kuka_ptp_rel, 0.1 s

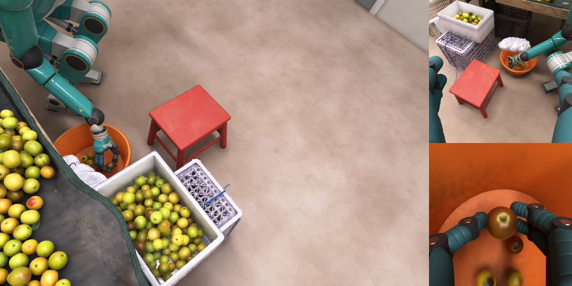R joints 26 -2 25 69 -42 -33 131, 294 -415 58, 23 -49 -84, -47 -81 35, 27, tips 0 -23 145, 12 19 146, -12 22 146. L joints 96 53 -16 96 -64 91 -138, 539 51 739, -27 -81 -52, -94 34 -5, 126, tips 0 75 145, 12 -74 147, -12 -74 147. Torso joints 109. Camera 625 -918 1241, 8 50 -86, 99 7 14

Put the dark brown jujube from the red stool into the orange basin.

R: PTP_REL {A1 0.69, A2 0.21, A3 0.67, A4 -2.75, A5 -4.49, A6 2.42, A7 2.55}
R: GRIP(11.5)
